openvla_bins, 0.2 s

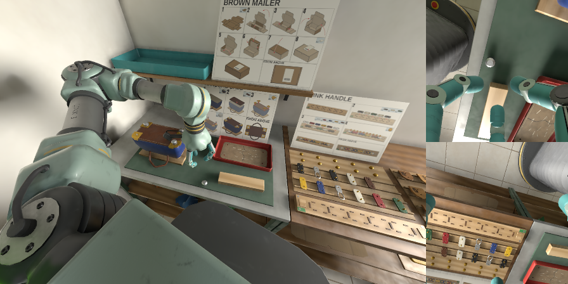R 456 195 214, 0 69 73, -86 -37 35, 142, tips 0 -82 147, 71 41 146, -71 41 146. L -54 60 533, -1 68 73, -51 -63 58, 36, tips 0 26 147, 23 -13 146, -23 -13 147. Base. Camera 1407, 0 -69 -72

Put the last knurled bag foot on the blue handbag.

129 128 128 128 128 128 255 128 128 128 128 128 128 128 128 128 134 159 154 127 120 119 64 128 128 128 128 128 128 128 128 128 128 128 128
